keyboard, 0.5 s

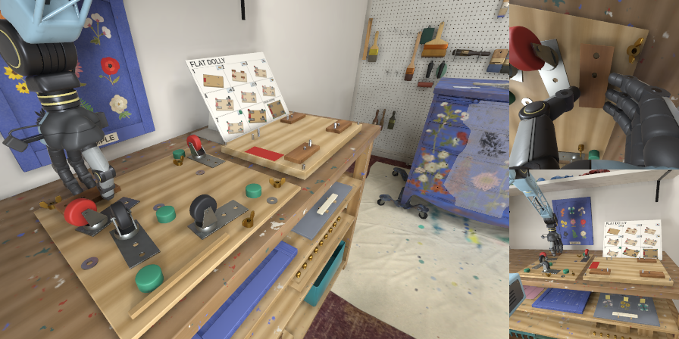R -365 278 453, 0 100 1, -84 0 54, 44, tips 0 -37 175, 30 32 178, 0 31 178, -30 29 178. Base. Camera 321, -2 48 88, 100 4 0

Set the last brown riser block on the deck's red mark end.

> d66 r69 w52 k1 e38 x15
